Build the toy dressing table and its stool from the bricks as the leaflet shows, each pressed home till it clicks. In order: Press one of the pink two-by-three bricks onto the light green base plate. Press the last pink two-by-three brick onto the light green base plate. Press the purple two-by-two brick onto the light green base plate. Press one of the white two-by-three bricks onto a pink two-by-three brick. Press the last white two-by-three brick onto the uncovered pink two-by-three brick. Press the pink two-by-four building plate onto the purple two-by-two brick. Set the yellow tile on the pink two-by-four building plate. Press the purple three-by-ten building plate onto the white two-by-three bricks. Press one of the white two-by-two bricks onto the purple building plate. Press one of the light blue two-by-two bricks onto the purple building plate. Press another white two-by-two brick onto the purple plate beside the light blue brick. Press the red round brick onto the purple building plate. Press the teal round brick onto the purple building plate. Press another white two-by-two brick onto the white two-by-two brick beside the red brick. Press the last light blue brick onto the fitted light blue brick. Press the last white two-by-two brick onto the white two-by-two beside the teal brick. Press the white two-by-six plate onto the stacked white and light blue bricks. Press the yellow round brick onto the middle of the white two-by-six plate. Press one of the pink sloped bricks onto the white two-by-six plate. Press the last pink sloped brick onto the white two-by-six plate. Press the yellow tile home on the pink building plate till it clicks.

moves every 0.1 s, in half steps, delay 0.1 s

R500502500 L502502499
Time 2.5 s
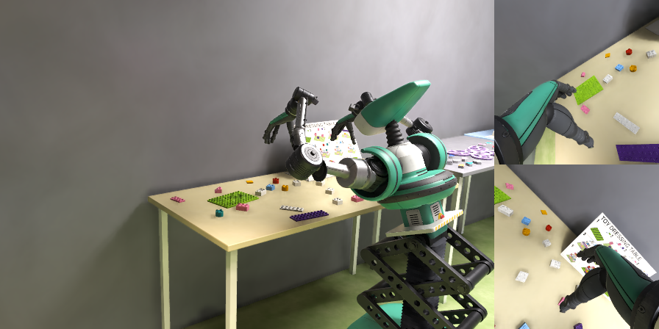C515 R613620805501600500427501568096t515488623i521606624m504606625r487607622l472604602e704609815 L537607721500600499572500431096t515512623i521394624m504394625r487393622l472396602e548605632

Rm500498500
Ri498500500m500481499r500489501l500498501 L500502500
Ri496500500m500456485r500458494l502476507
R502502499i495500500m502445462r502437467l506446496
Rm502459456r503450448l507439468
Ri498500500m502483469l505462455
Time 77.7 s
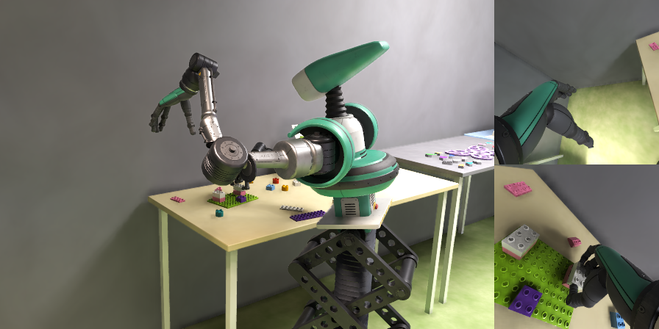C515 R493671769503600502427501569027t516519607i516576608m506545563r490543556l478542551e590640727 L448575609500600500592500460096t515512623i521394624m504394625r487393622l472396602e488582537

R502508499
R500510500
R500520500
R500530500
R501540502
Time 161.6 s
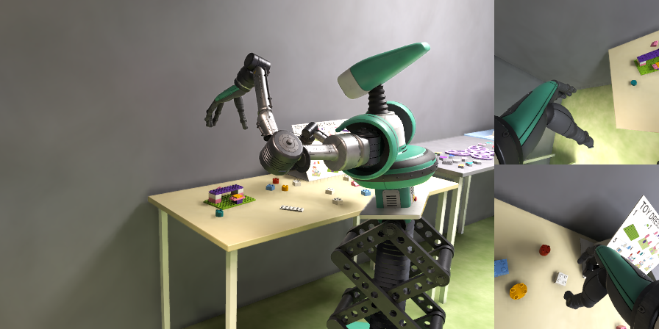C515 R565654814500600500480500598044t515506620i514588621m507543574r491540566l479539560e638640750 L485575641500600500589500454096t515512623i521394624m504394625r487393622l472396602e520583566

B529523418
B527522422
B525521427
B523519434
B520517441
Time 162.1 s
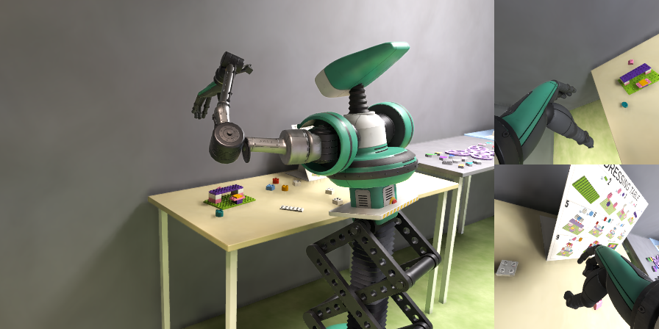C515 R597654821500600500509500600044t515506620i514588621m507543574r491540566l479539560e649640739 L471575677500600499572499431096t515512623i521394624m504394625r487393622l472396602e484583595

B517515449
B514513458
B511510468
B508507478
B504504487
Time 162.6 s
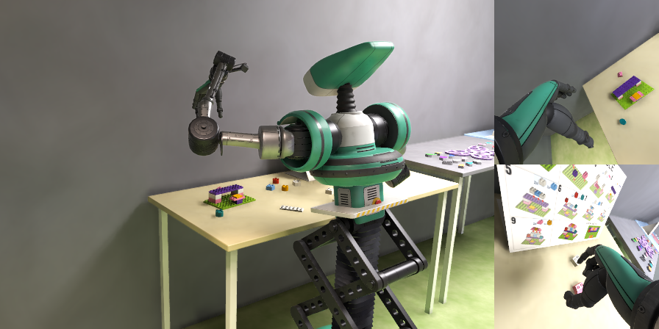C515 R617654821500600500525500597044t515506620i514588621m507543574r491540566l479539560e654640731 L468575700500600499560499420096t515512623i521394624m504394625r487393622l472396602e467583617

hold
hold
hold
hold
hold
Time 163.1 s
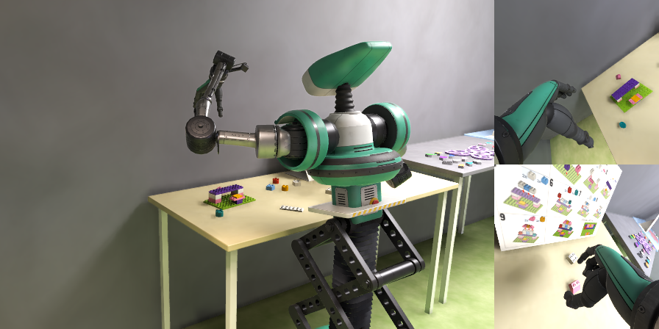C515 R620654820500600500528500596044t515506620i514588621m507543574r491540566l479539560e655640729 L468575703500600499558500418096t515512623i521394624m504394625r487393622l472396602e465583620

hold
B503498499
B507495497
B509494496
hold
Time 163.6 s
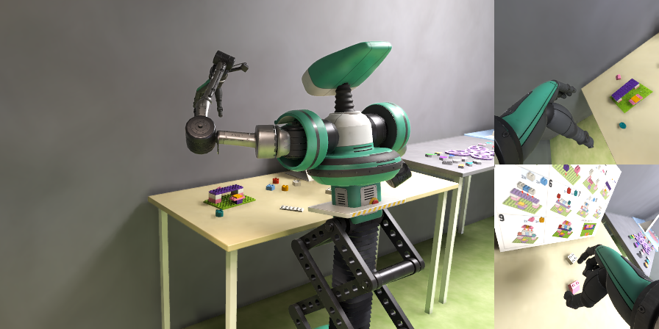C515 R620654821500600501528499596044t515506620i514588621m507543574r491540566l479539560e655640731 L468575704500600500558500418096t515512623i521394624m504394625r487393622l472396602e465583622

hold
hold
hold
hold
hold
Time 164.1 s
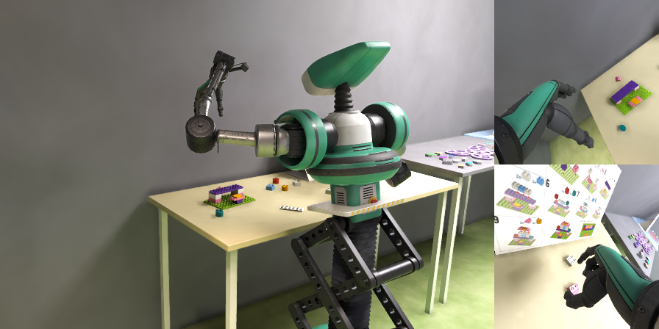C515 R621654823500600500528499596044t515506620i514588621m507543574r491540566l479539560e655640732 L469575706500600500557500418096t515512623i521394624m504394625r487393622l472396602e465583624

hold
hold
hold
R502490499
R502482503500502500500
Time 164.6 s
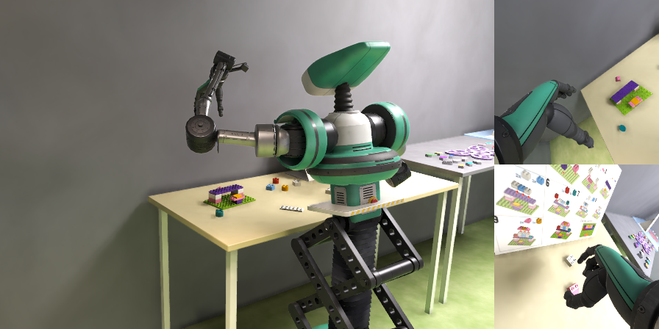C515 R621654823500600500528500596044t515506620i514588621m507543574r491540566l479539560e655640732 L469575707500600499557500418096t515512623i521394624m504394625r487393622l472396602e465583624

R509484523500510500500
R516500546500520500500
R527524570500530500500
R533546581500534500500
R531558575500532500500
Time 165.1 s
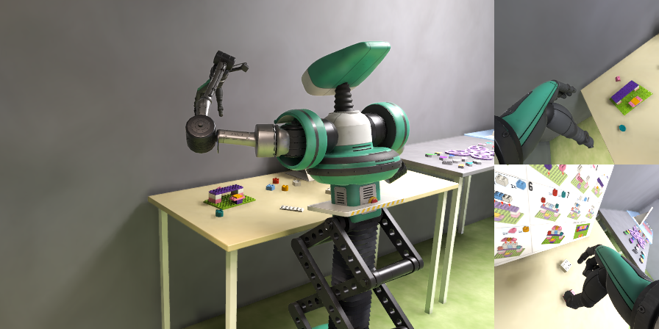C515 R624653831500600500540500592044t515506620i514588621m507543574r491540566l479539560e651637738 L469575707500600499557500418096t515512623i521394624m504394625r487393622l472396602e465583624

R524558558501528502500
R512550535503518501500
R504540514502510499500
R501528502
R500516500
